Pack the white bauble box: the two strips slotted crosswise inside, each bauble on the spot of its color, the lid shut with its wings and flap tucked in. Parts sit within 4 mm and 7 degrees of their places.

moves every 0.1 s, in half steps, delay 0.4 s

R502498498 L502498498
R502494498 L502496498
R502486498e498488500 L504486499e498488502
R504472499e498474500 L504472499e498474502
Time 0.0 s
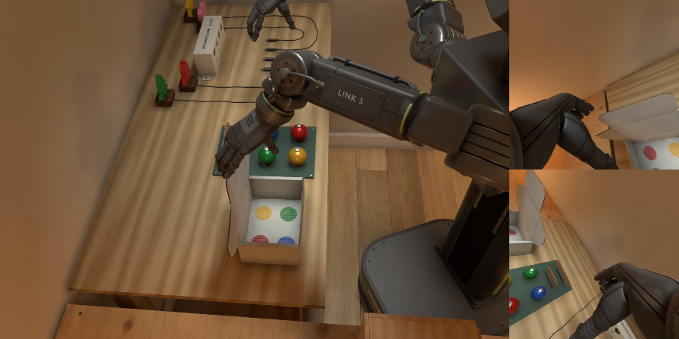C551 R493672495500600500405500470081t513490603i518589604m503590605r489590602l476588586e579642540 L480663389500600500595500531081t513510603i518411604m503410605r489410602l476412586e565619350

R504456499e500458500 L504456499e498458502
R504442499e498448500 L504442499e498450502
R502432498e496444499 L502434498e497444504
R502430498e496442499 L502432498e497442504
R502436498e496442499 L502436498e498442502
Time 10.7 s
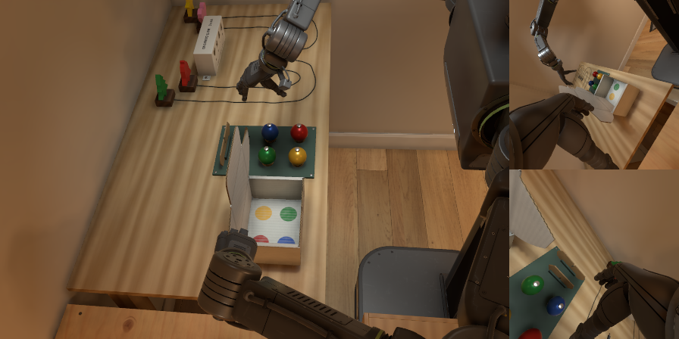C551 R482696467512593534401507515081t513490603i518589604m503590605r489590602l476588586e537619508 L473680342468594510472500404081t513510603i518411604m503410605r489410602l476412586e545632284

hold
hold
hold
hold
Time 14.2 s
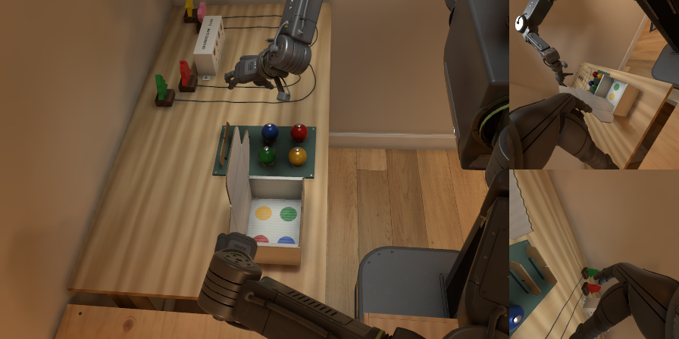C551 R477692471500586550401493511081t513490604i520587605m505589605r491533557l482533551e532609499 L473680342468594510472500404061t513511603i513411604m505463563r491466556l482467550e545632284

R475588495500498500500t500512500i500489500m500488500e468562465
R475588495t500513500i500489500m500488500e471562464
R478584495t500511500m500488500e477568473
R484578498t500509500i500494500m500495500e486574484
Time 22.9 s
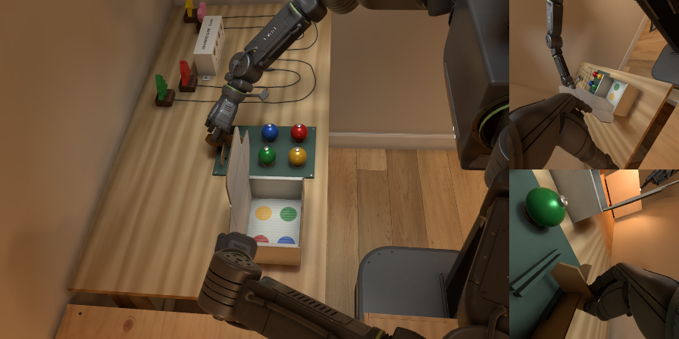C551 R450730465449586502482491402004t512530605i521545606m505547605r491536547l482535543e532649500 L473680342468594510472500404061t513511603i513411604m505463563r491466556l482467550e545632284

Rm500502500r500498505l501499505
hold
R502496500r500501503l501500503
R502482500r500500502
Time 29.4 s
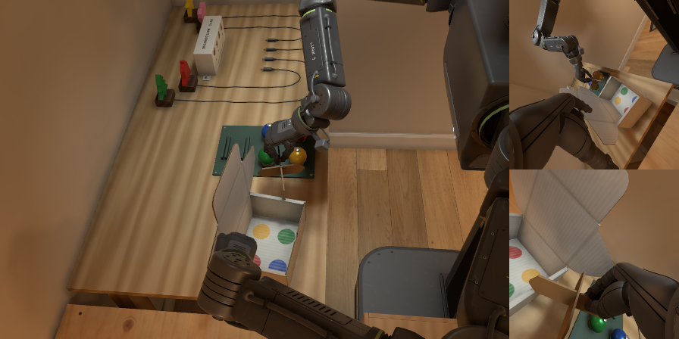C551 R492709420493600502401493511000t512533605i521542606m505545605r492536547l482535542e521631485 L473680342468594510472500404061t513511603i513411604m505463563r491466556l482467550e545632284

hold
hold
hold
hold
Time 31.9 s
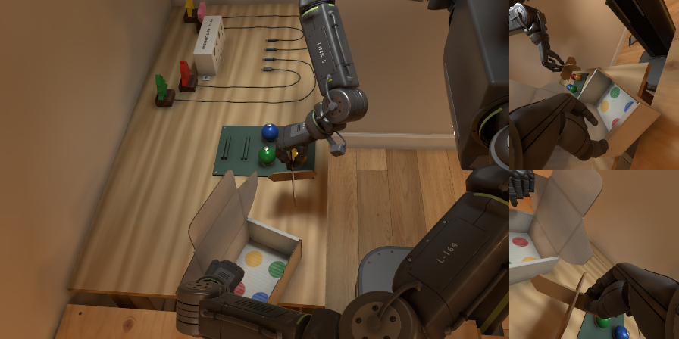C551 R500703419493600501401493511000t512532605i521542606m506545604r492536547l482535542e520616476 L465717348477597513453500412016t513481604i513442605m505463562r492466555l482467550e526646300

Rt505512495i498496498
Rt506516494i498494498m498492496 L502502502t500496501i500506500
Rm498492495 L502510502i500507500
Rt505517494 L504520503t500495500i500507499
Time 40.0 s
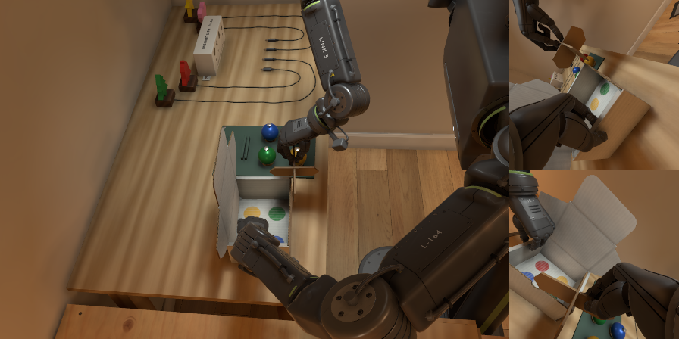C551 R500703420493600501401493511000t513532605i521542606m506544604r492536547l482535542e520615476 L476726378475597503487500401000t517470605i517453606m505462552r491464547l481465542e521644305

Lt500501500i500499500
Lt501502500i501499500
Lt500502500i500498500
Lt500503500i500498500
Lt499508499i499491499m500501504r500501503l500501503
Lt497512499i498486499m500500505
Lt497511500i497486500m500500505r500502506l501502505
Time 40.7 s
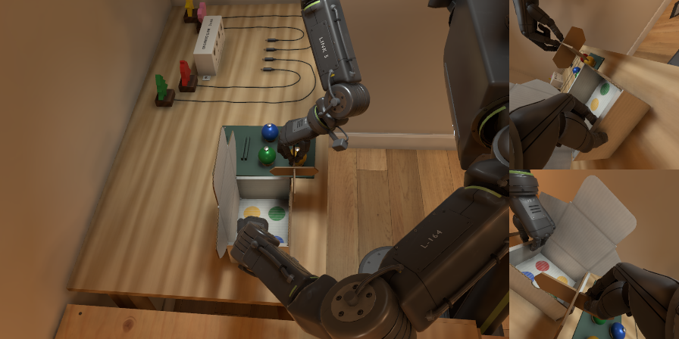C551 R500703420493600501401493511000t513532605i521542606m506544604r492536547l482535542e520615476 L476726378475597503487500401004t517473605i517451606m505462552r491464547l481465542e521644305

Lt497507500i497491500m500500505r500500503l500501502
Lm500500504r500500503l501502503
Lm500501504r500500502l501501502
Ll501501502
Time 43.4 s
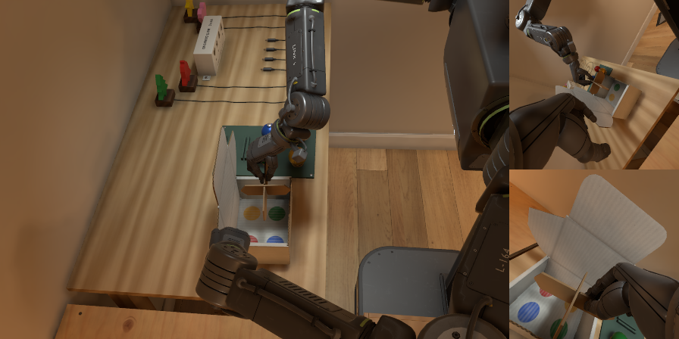C551 R482706407501599488401503514000t513532605i521542606m506544604r492536547l482535542e518626476 L469680343467594508476500403024t513486604i513435605m505464562r491466556l482468550e542629285

hold
hold
hold
R497516506499500496500
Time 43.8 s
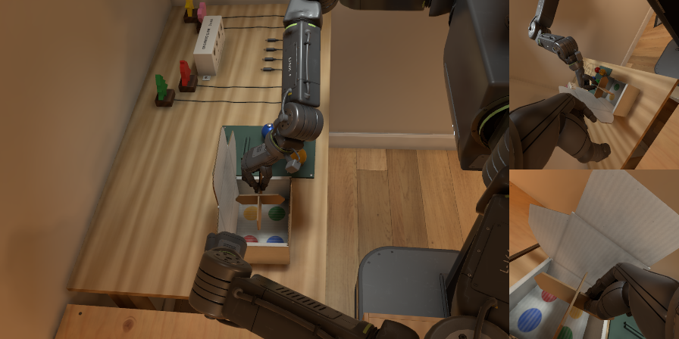C551 R481709406501599487401503514000t513532605i521542606m506544604r492536547l482535542e518632476 L469680342467594508476500403024t513486604i513435605m505464562r491466556l482468550e542628285

R495536507499500494500
R495560507499500494500e504554501
R497576504e506572497
R500582502
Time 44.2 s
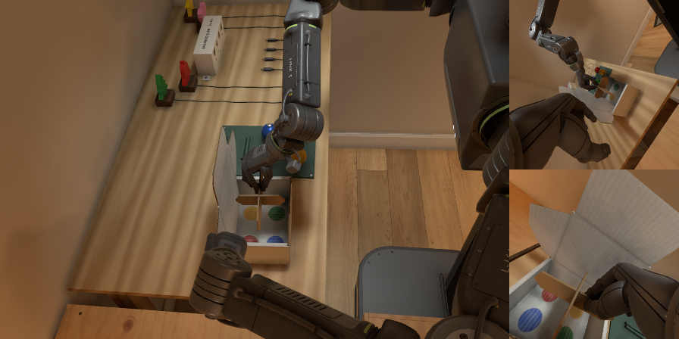C551 R481710406501599487401503515000t513532605i521542606m506544604r492536547l482535542e518632476 L469679342467594508476500403024t513486604i513435605m505464562r491466556l482468550e542628285

R502578502
R502564502
R502548502
R502528502e506530497
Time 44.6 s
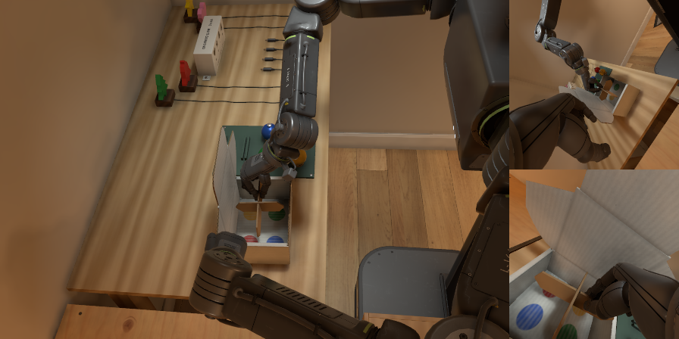C551 R480722407504599487401506514000t513532605i521542606m506544604r492536547l482535542e519641475 L469680342467594508476500403024t513486604i513435605m505464562r491466556l482468550e542628285

R504514503500500500500
hold
hold
R502498500
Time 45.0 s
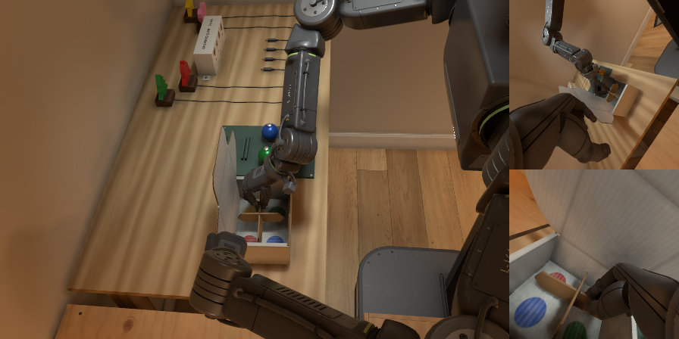C551 R480729407504599487401506514000t513532605i521542606m506544604r492536547l482535542e520648474 L469679342467594508476500403024t513486604i513435605m505464562r491466556l482468550e542628285

R502498500
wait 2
R504504501500500502500
R504508499499500504500
R504510499
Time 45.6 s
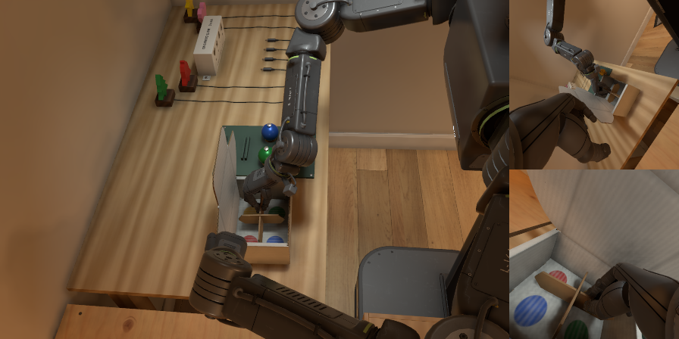C551 R480730407504599487401506515000t513532605i521542606m506544604r492536547l482535542e520650474 L469680342467594508476500403024t513486604i513435605m505464562r491466556l482468550e542628285

R504510501
R502510500500500502500
R502512500
R502512500
R502512502
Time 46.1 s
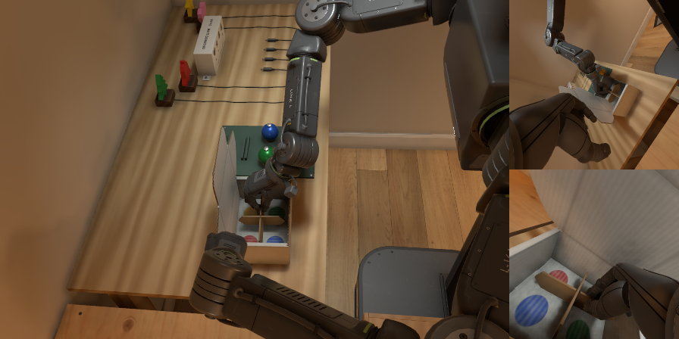C551 R480732407503599487401505515000t513532605i521542606m506544604r492536547l482535542e521651474 L469680342467594508476500403024t513486604i513435605m505464562r491466556l482468550e542628285

hold
hold
hold
hold
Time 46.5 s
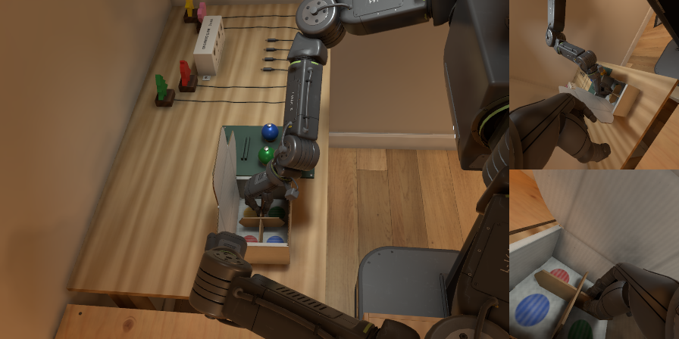C551 R480734406502599487401504514000t513532605i521542606m506544604r492536547l482535542e521653473 L469679342467594508476500403024t513486604i513435605m505464562r491466556l482468550e542628285

Rt502509497i499498499m499496498
Rt500499500i500501500m500499500
Rm500501500
Rt500499500i500502501m500502500
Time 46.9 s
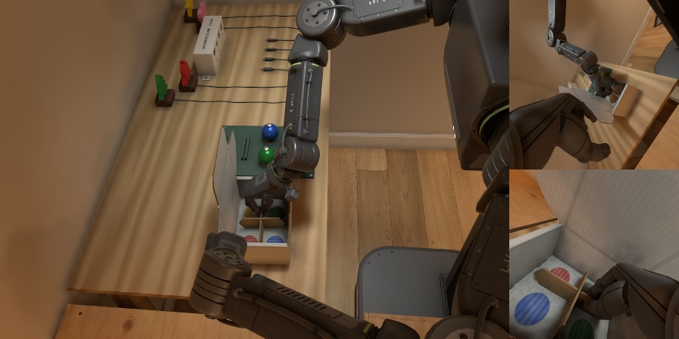C551 R480734407502599487401504514000t513532605i521542606m506544604r492536547l482535542e521653473 L469679342467594508476500403024t513486604i513435605m505464562r491466556l482468550e542628285

Rt501499500i500504501m500503500
Rt501498500i501505501m500503500
Rt500493499i500514499m500509500r500500502l500499503
Rt500490500i500513500m500511501r500499503
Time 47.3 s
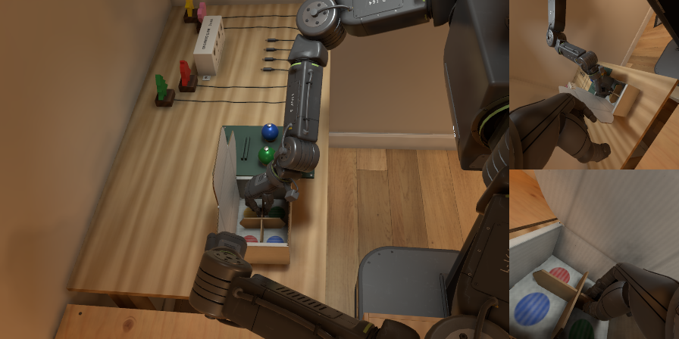C551 R480734407502599487401504515002t513529605i521542606m506545604r492536547l482535542e521653473 L469680342467594508476500403024t513486604i513435605m505464562r491466556l482468550e542628285

Rt499493500i500512500r500498506l500498505
Ri499506500l500499503
Rm499501500r500500503
Rr500500502l501500501
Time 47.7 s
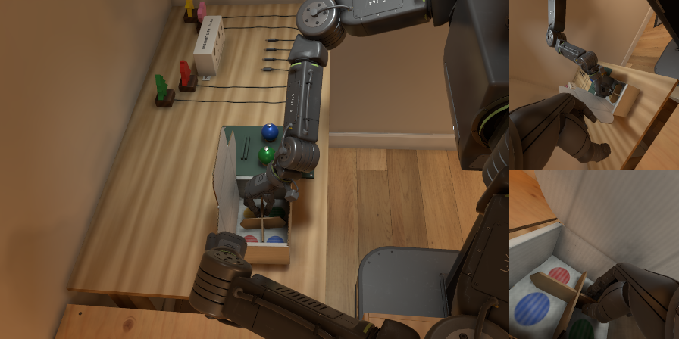C551 R480734407502599487401504515016t513524605i521551606m506553604r492536549l482534544e521653473 L469680342467594508476500403024t513486604i513435605m505464562r491466556l482468550e542628285

Rr500500503l501500503
Ri500500499r500500502l500500501
R504490501l500500502
R504476501
R506456503502496500500
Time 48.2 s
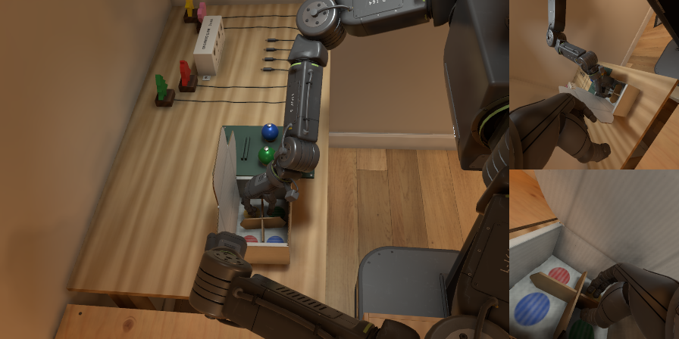C551 R480734407502599487401504514024t512520605i520557606m505557605r492534554l482533548e521653473 L469680342467594508476500403024t513486604i513435605m505464562r491466556l482468550e542628285

R508438503502490502500e492456515
R516422504503480504500e493440525
R525412505503470504500e495428536
R529414506505464505500
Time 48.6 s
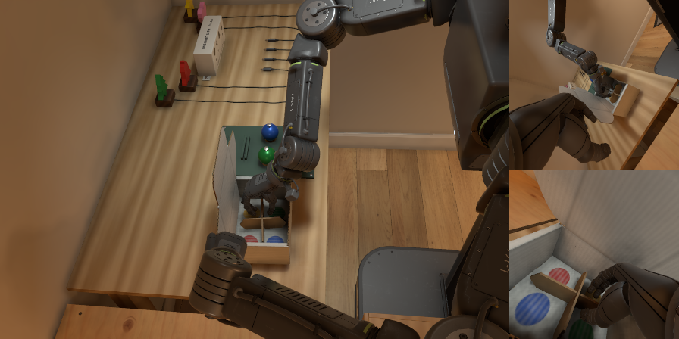C551 R480732406502599487401504514024t512520605i520557605m505557605r492534555l482533550e521651474 L469680342467594508476500403024t513486604i513435605m505464562r491466556l482468550e542628285

R527426508505466505500
R522446505504474503500
hold
hold
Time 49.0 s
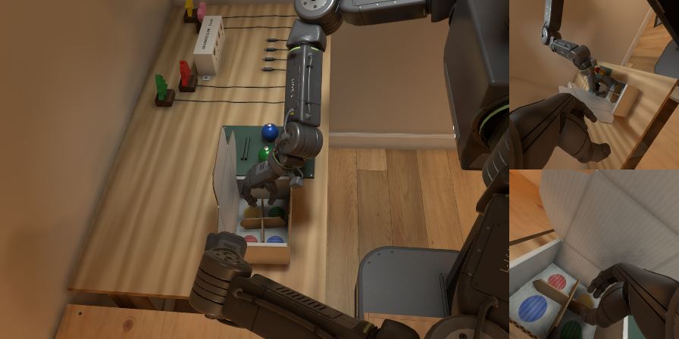C551 R483719407501599489400501501024t512520605i520557605m505557605r492534555l482533550e520641479 L469680342467594508476500403024t513486604i513435605m505464562r491466556l482468550e542628285

hold
R502498502
hold
hold
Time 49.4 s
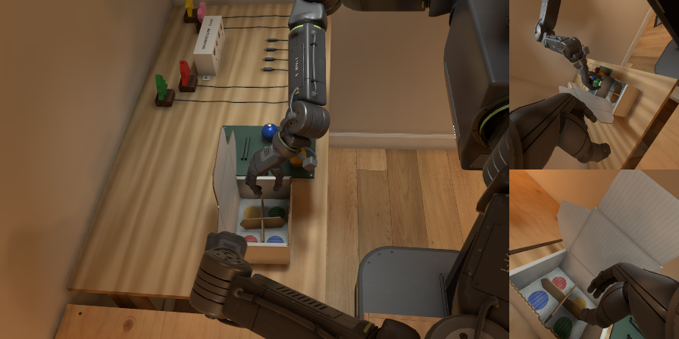C551 R485712407501600491401500489024t512520605i520557605m505557605r492534555l482533550e520636482 L469679342467594508476500403024t513486604i513435605m505464562r491466556l482468550e542628285

hold
Ri500502501
Rt500493501i499510502m500494497
Rt500482501i497520502m499482481
Rt500474499i495524499m500480468
Rt500475497i494522496m500488466
Ri498513497m501496478
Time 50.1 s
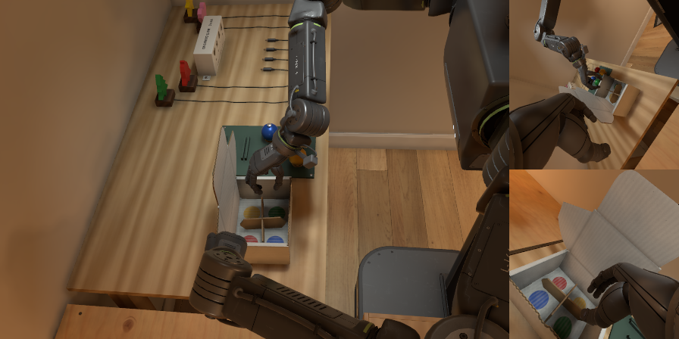C551 R485712408501600491401500489025t512520605i520559606m505557605r492534555l482533550e520636482 L469679342467594508476500403024t513486604i513435605m505464562r491466556l482468550e542628285

Ri498507498
Rm500499495
hold
R500506498502496502500t500511502i499494502m500500497
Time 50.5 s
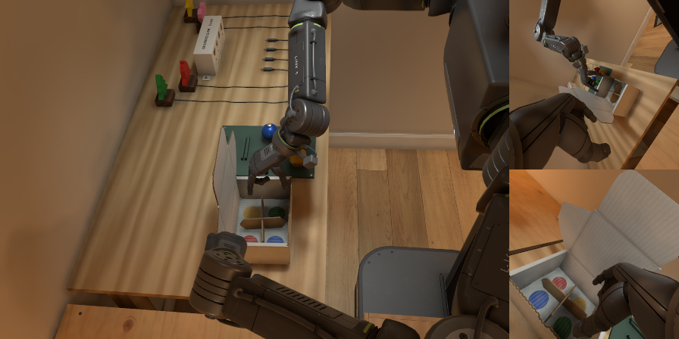C551 R485712408501600491401500489058t512492604i514587604m505537568r492534555l482533550e520636482 L469680342467594508476500403024t513486604i513435605m505464562r491466556l482468550e542628285

R495520489502490500500t500516502i499489502
R489536480504482501500i499488501
R482548471504478499500t500504500i500490500
R480556469504476501500t500502499i500498499
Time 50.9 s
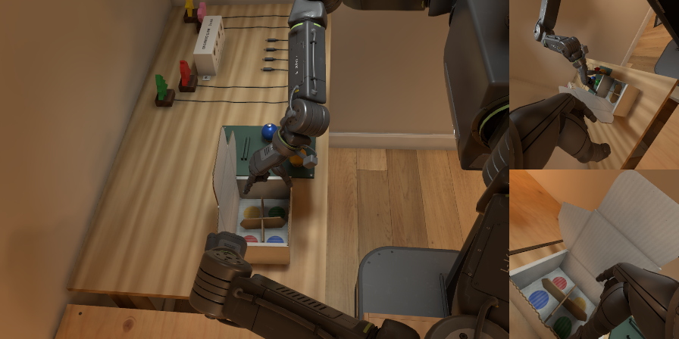C551 R485712408501600491401500489061t512489603i513589604m505536563r492534555l482533550e520636482 L469680342467594508476500403024t513486604i513435605m505464562r491466556l482468550e542628285

R482558471504476501500i501500500e498542469
R487556480504482501500t500507500i500495500m500500499l500500499e502550474
R491554489502488500500t500501500i500498500m500500501l501500500
R494552497t500506500i500494500m500500499l500500499
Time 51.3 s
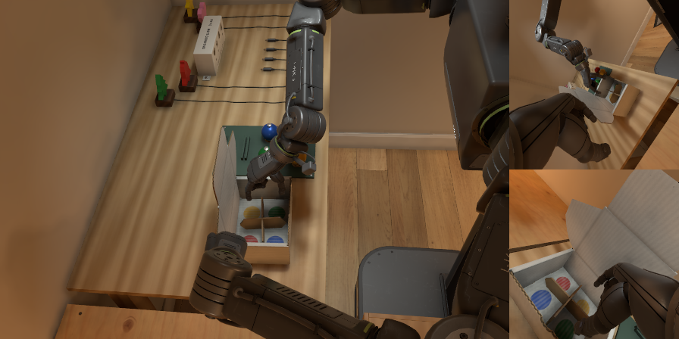C551 R483718404502600494402501480040t512503605i512575605m505536562r492534555l482533550e519640477 L469679342467594508476500403024t513486604i513435605m505464562r491466556l482468550e542628285

R496548499500500500500t500498500i500501500m500500501l500500501
R498536502500506502500
R502522502500512502500
R504508503500516502500
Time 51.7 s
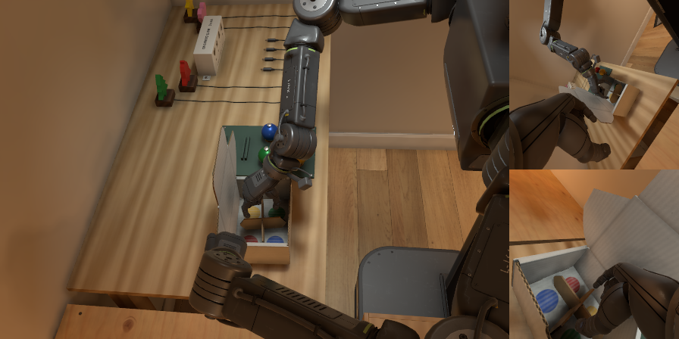C551 R480728401503600496404502470035t512507604i513572605m505536562r492534555l482533550e520647474 L469680342467594508476500403024t513486604i513435605m505464562r491466556l482468550e542629285

R502502502500518500500
R502498502500518500500l500500499
R502498502500518500500
R502498500500516500500
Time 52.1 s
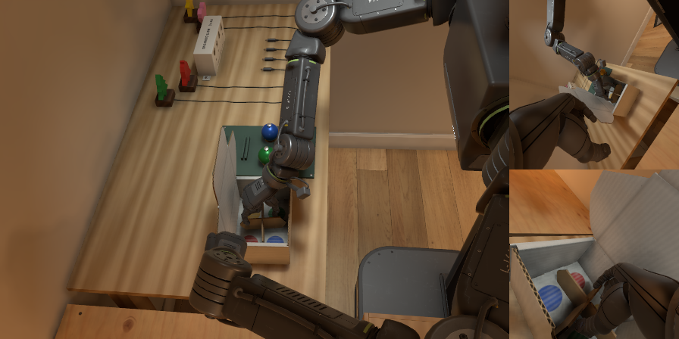C551 R480733401503600496403501474036t512506604i513573605m505536563r492534555l482533551e520652472 L469680342467594508476500403024t513486604i513435605m505464562r491466556l482468550e542629285

R502498500500514500500
hold
R504498503500500500500e498494498
R504490503500490500500e497486504
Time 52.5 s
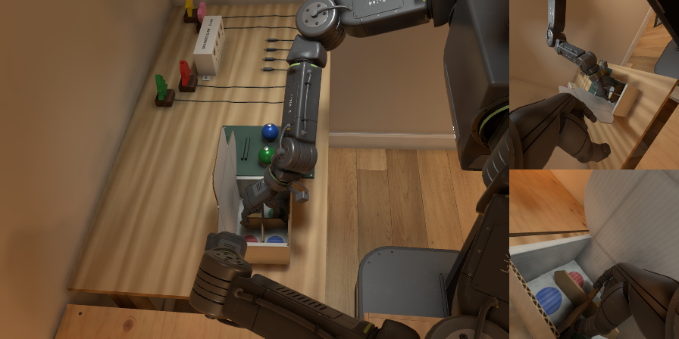C551 R480733401502600496401502484037t512505604i513573605m505536563r492534555l482533550e521653471 L469680342467594508476500403024t513486604i513435605m505464562r491466556l482468550e542629285

R504480503500486502500e495476507
R506462503500484502500
R507446505500486500500
R514430516498486500500
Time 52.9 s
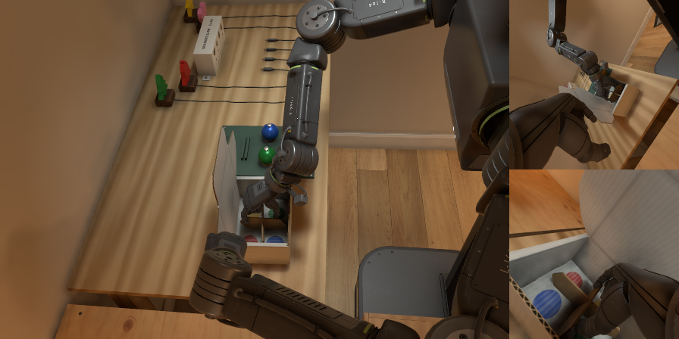C551 R480733401502600496401502487037t512505604i513573605m505536563r492534555l482533550e520653471 L469679342467594508476500403024t513486604i513435605m505464562r491466556l482468550e542628285

R526420532498484502500
R532422545498484502500
R532432547500486502500e512444562
R525450536500490502500
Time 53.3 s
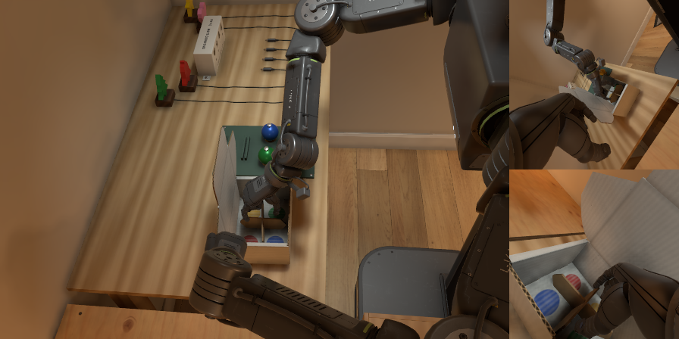C551 R481726401502600496402501478037t512505604i513573605m505536563r492534555l482533550e520647474 L469680342467594508476500403024t513486604i513435605m505464562r491466556l482468550e542628285

hold
hold
R503496504
hold
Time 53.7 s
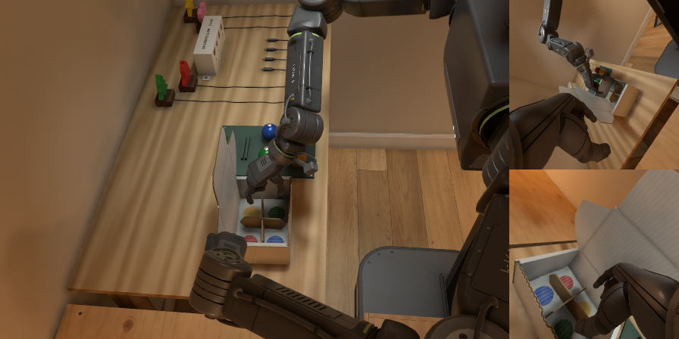C551 R485715407501600495404500471037t512505604i513573605m505536563r492534555l482533550e521639484 L469679342467594508476500403024t513486604i513435605m505464562r491466556l482468550e542628285

hold
hold
hold
R502500500502492500500
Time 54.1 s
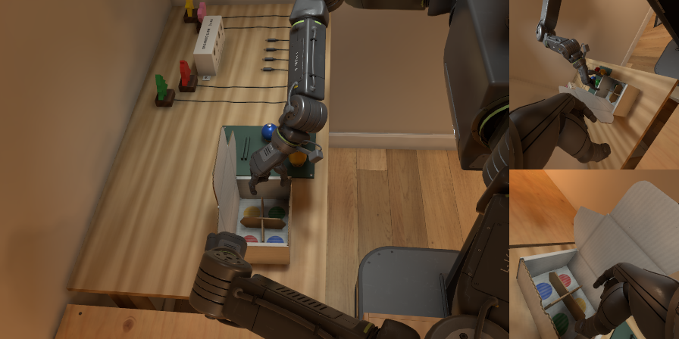C551 R486713409501600495405499470037t512505604i513573605m505536563r492534555l482533550e522637486 L469680342467594508476500403024t513486604i513435605m505464562r491466556l482468550e542628285

R500500498502482502500
R501500496503468504500
R501500494505456509500
R501500492507446511500
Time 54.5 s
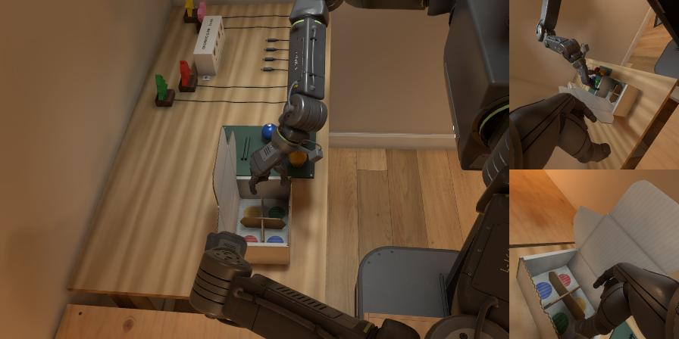C551 R486713409501600495405499470037t512505604i513573605m505536563r492534555l482533550e522637486 L469679342467594508476500403024t513486604i513435605m505464562r491466556l482468550e542628285

R501502490508438513500e495470491
R499502490508434513500
R499502490508432513500
R499502492509432511500
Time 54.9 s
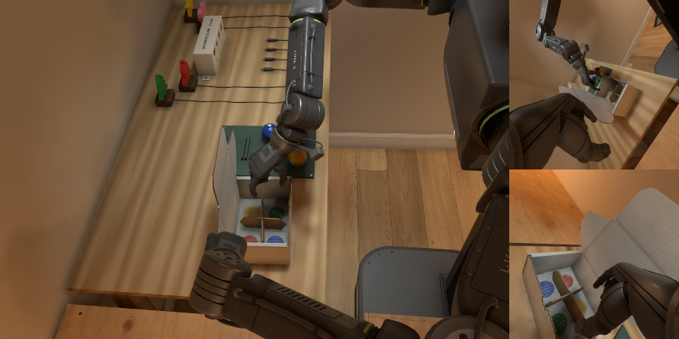C551 R485713408499600497412498453037t512505604i513573605m505536563r492534555l482533550e522635486 L469680342467594508476500403024t513486604i513435605m505464562r491466556l482468550e542628285

R499502490509432511500
R499500492507432511500
R499502490507432511500
R499500492508432513500
